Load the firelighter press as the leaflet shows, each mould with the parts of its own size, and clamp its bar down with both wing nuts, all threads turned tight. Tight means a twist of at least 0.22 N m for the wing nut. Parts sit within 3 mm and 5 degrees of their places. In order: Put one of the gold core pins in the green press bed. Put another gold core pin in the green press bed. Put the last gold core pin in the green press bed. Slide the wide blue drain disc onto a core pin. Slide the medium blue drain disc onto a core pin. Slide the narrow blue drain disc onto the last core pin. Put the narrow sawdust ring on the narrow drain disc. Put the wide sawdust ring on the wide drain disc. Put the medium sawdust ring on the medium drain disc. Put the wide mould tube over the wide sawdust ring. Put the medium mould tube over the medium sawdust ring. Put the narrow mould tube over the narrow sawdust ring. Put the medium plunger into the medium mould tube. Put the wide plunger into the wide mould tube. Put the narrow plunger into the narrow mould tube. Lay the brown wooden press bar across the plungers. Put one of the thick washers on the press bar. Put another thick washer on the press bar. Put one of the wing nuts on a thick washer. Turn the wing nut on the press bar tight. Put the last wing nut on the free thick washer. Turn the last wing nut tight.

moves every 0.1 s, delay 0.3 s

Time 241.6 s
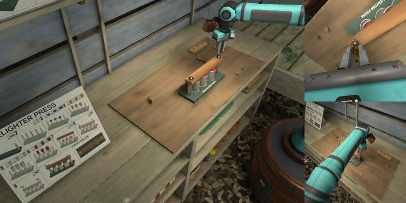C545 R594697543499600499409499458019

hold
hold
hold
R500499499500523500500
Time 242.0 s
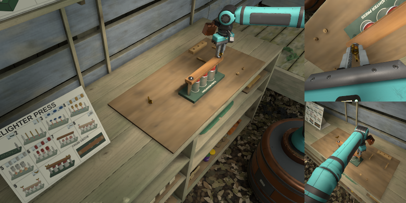C545 R594701542499600499409499458020

R500499499500547500500
R500499499500565500500
R500499500499570500500
R500499500499571500500
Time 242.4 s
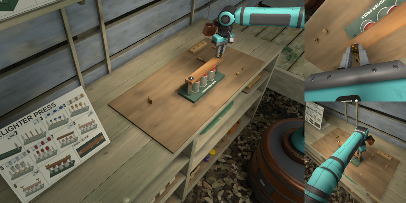C545 R594702542500600499405499470019

R500500500499571499500
R500500500499571499500
R500499500499571499500
R500498500499572499500
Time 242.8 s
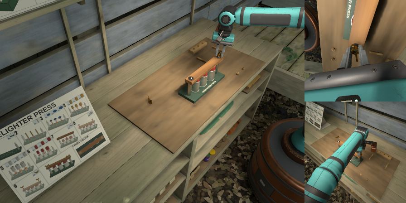C545 R594702542499600499412499548019

R500497500499568499500
R500497500499548500500
R500497500499526500500
hold
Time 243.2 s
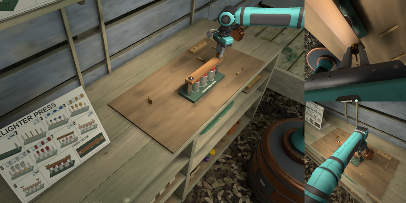C545 R594702543499600500477500597019

hold
hold
hold
R500497500500499500533
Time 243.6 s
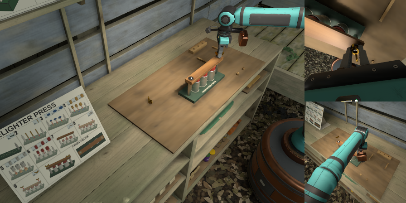C545 R594702543499600500510500600019

hold
hold
hold
hold
hold
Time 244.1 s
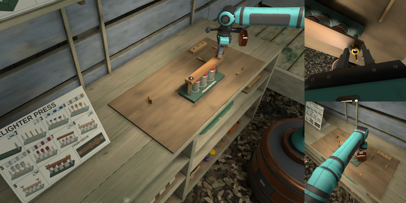C545 R593701543500600500509500600052

R502496499
R502492499
R504490497
R508491493
R512494487
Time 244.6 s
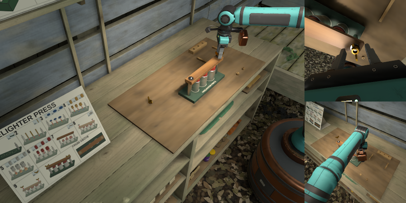C545 R594700543500600500509500600052

R514496481
R511498476
R505499474
R497499476500498500500
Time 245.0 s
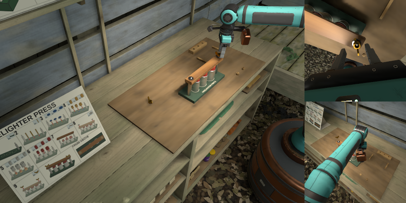C545 R597698538500600500509500600052

R490500479499492500500
R484499487499487500500
R481499496500483501500
R483499506500481501500
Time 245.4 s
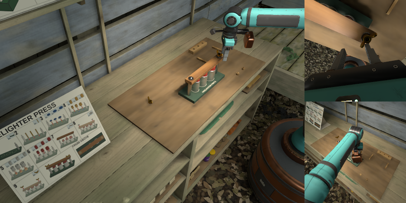C545 R596698531500600500505500600053

R487499515500480501500
R496499522500480500500
R505500525500480500500
R514500523500480501500
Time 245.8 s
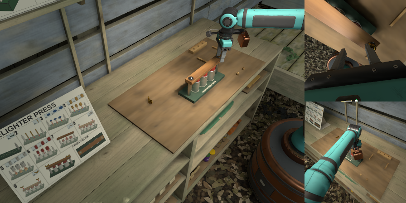C545 R591698532499600499486500599052

R524499519500481501500
R529499510501481501500
R530499501501481500500
R526499491501481500500
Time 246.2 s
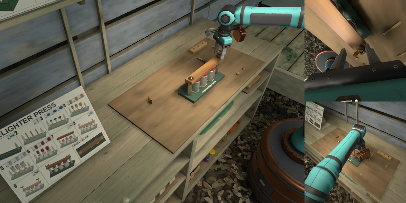C545 R594699539499600499463501593052

R520499483501481500500
R510499480501480500500
R501499478500480500500
R491499484500480500500
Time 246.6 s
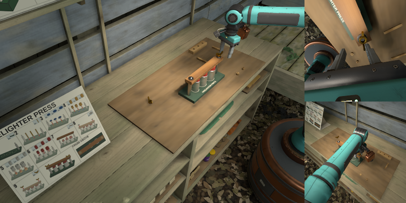C545 R603699539499600499443500582053

R483500491500481500500
R480499500500481500500
R481500510500480500500
R486499520500480500500
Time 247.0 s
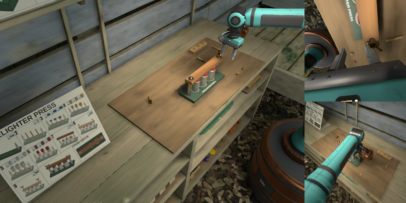C545 R600699533499600500424500565052

R493499526500480501500
R503500528500481501500
R513499526500481501500
R521499521501481501500
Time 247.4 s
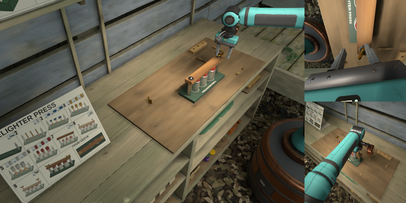C545 R596699538500600499412500548052

R525499512501481500500
R526499502501481500500
R522499492501481500500
R516499485500480500500
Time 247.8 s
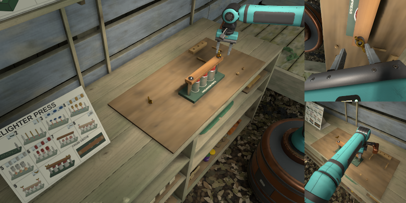C545 R601699545499600499404499527053

R506499481500480500500
R495499482500480500500
R485499485500481500500
R479499493500481500500
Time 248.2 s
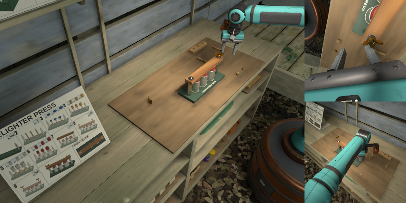C545 R606699542499600499400499501052

R476500503500481500500
R478500512500480500500
R481500520500480501500
R490500526500480501500
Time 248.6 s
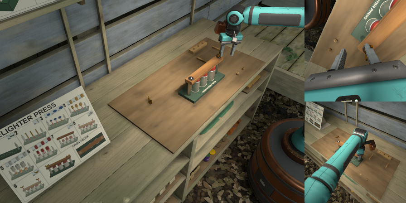C545 R601699540500600500402500482052

R499499529500481501500
R509499526500481501500
R517499519500481501500
R521499510501481501500
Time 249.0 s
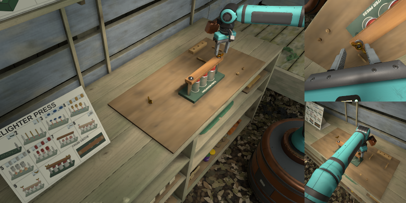C545 R596700547500600499409499459053

R522498500501481500500
R518498490501482500500
R512499482500485499500
R503499478500490500500
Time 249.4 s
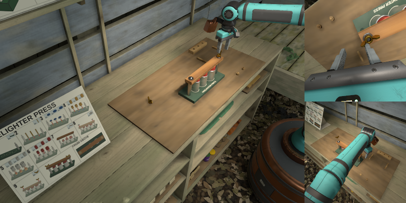C545 R602700552499600499420498440053

R493499477
R485499482500498500500
R479499489
R477499497
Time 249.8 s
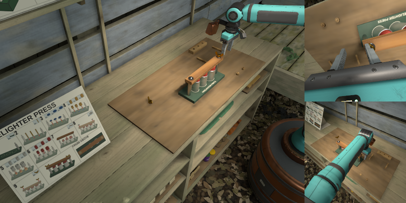C545 R603699545499600500429499429052

R478500507
R483497512
R491492510
R497487504
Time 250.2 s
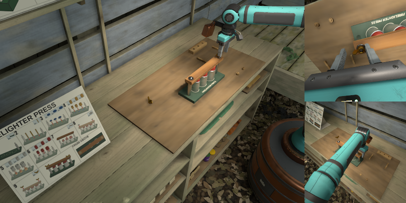C545 R596699544499600500430499429052

R501484499
R502487495500500500492
R501492492
R500496491500500500492
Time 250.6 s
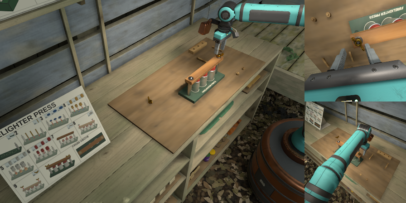C545 R594696546499600499430499429049

R500498490
R500499492
R500499494
hold
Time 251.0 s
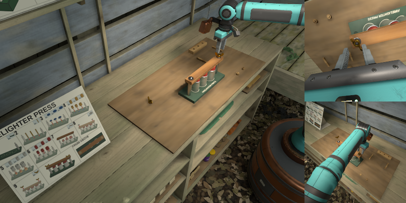C545 R594695544499600499430499429036

hold
hold
R501508499500499500500
R501516499500498500500
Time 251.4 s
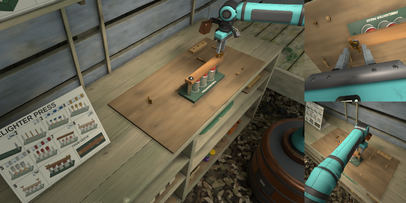C545 R594695543499600499430499429036

R501521499
R501519500500498500500
R501512500
hold
hold
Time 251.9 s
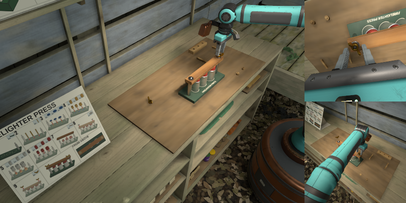C545 R594700543499600499431499428036

R501499499500500500474
hold
hold
hold
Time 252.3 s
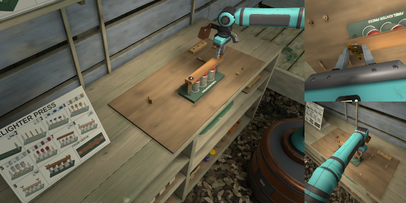C545 R594703543499600499432499427036

hold
hold
R501499499500520500500
R501499499500541500500
R501499499500556500500
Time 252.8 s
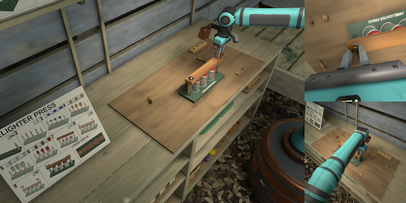C545 R594703543499600499431499428019

R501499499499560500500
R501499499499561500500
R500499499499561500500
R500499500499556499500
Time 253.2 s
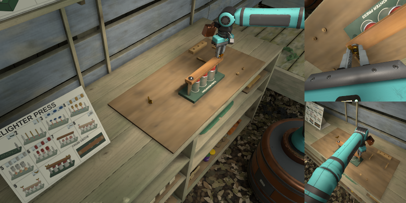C545 R594703543499600500402499481019

R500498500499548499500
R500498500499537500500
R500498499500527500500
R500498500500517500500
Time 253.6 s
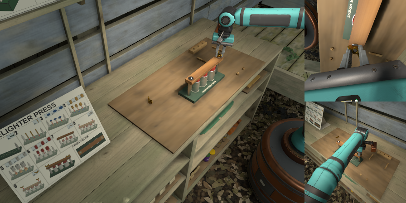C545 R594703543499600499407500538019

hold
hold
hold
hold
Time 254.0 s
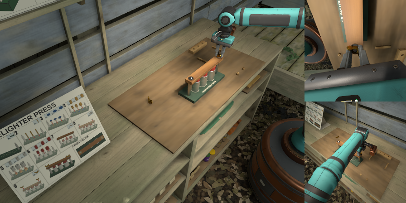C545 R594703543500600499419500558019

R501498500500505500500
R501498500500508500500
R501498500500508500500
hold
hold
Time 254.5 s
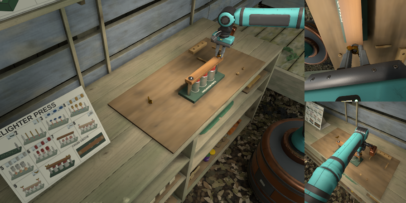C545 R594703543500600499421500562019

hold
R501498500500502501514
hold
hold
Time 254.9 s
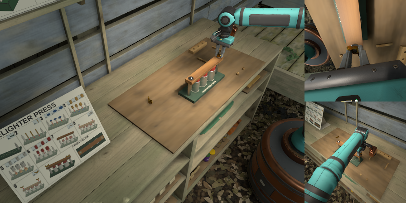C545 R594703543500600499423500563019

hold
hold
hold
R501487499
R500474499
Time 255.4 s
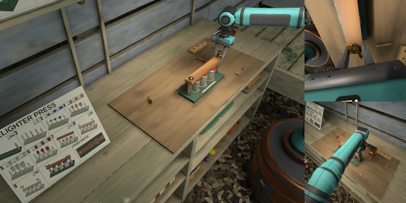C545 R594702543499600499424500565033

R496456497500499500500
R489449493500498500500
R473459483500494500500
R458476473500491500500
R446493466500489500500
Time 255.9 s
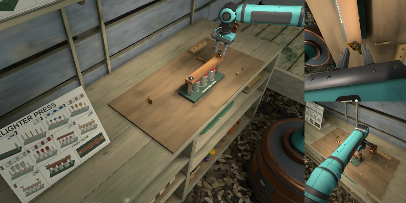C545 R593691542499600499423500564033

R441504463500488500500
R440509462500487500500
R441512463500486500500
R441515463500485500500
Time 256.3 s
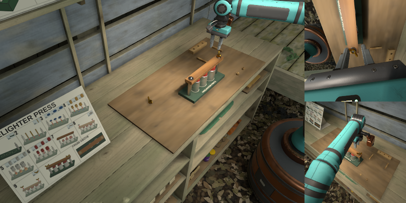C545 R579685534499600499417500556033

R442517464500485501500
R442518464499485501500
R442519464499485501500
R442521464499485501500
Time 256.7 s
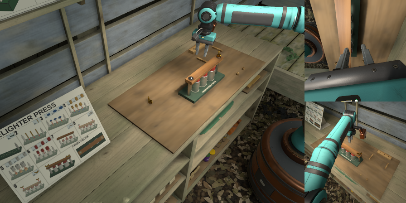C545 R559690522500600500409500542033

R443522464500485501500
R444523465500485501500
R444524465500485501500
R445526466500485501500
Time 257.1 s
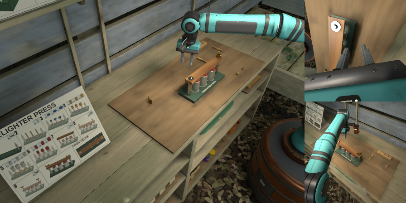C545 R539697510500600499403500525033

R445528467500486501500
R447530467499486501500
R448532469499487501500
R453534471499488500500
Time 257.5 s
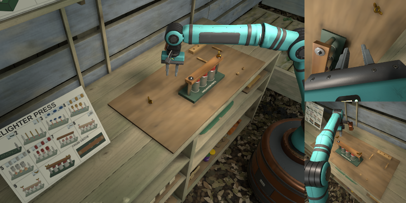C545 R519705498500600500400500508033

R460535475500490500500
R472531483500493501500
R484524489500495501500
R494513496
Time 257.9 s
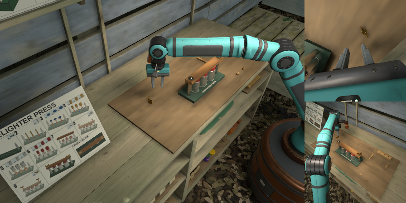C545 R502717488500600499400500493033

hold
R500501500
hold
hold
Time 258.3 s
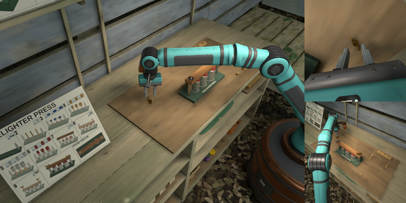C545 R496725484500600500401499487033

hold
hold
R502497502
hold
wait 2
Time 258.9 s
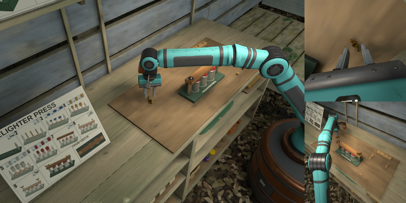C545 R496725484499600499401499487033

hold
R502507500
R502516500
R502523500
R501524501
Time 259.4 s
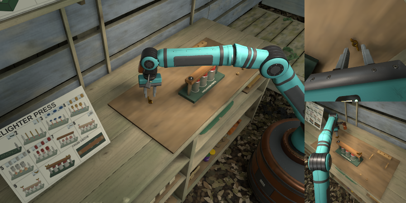C545 R496726484499600499401499487033

R501521501
R501516501
R501509500
hold
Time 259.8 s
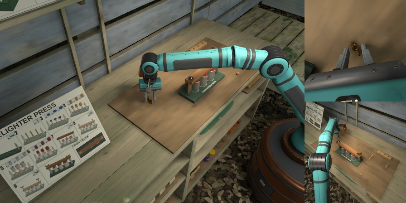C545 R496734484499600499401499487033

hold
R501498500500500500477
hold
hold
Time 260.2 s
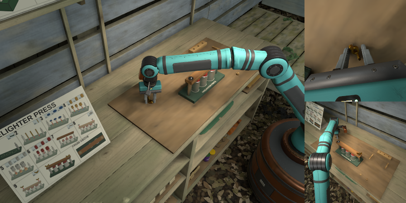C545 R496737484499600499401499487033

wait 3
R502488501500499501500
R505476502500497501500
R513460503500493500500
R523451505500488500500
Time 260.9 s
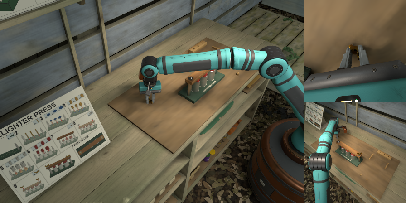C545 R496737484500600499401500487019

R534449507500484500500
R543450509500482500500
R549455511500481500500
R552458511500480500500
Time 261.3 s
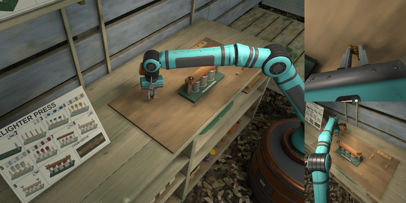C545 R500724485499600499403499478019

R554461511500479500500
R556463512500479500500
R558466512500480500500
R558469513500481500500
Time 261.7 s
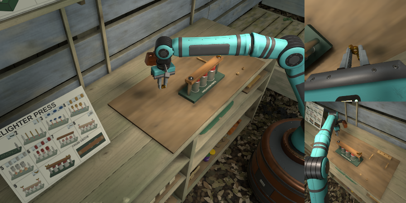C545 R516710488499600499410499456019

R556474512500483500500
R551479511501486500500
R540488508501490500500
R528495506500493500500
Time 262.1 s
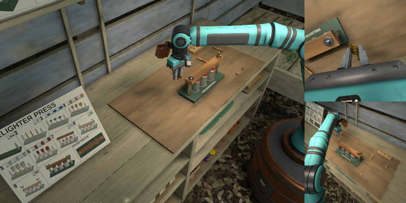C545 R535699492499600499423498436019

R516499503
hold
hold
hold
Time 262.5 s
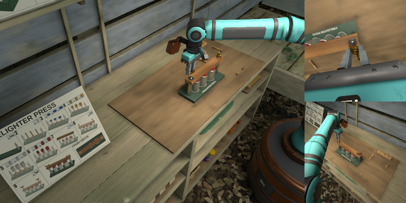C545 R548695495499600499431499427019

hold
R502505499
R502511498
R501513498
R501511499
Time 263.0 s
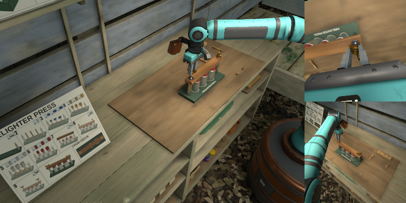C545 R549696495499600499432499427019

R501508500
R502507501
hold
R501501501
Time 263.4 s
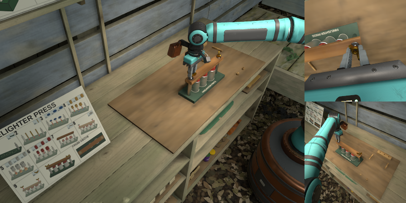C545 R549700494499600499432499427019

hold
hold
R501499500500523500500
R501499500500546500500
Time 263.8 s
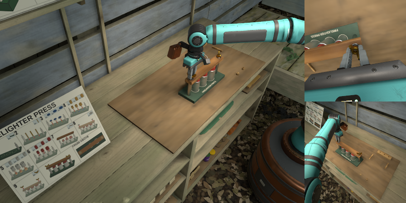C545 R549701494499600499432499427019

R501499500500564500500
R501499501499569499500
R501499501499571499500
R501499501499571499500
